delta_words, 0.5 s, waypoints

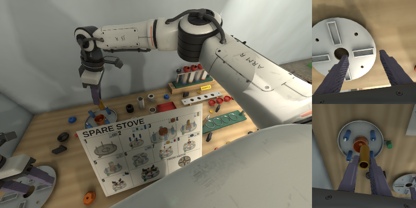R -273 351 335, -30 95 -6, 16 -2 -99, 23. L -441 490 29, 4 99 -15, 95 0 31, 70. Base. Head -24 49. Camera 1368, 0 75 66, 100 0 0

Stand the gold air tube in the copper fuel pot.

R left 56 down 74 away 2 tipaway 1 cw 7 close 23 L right 0 tipaway 0 B500500500
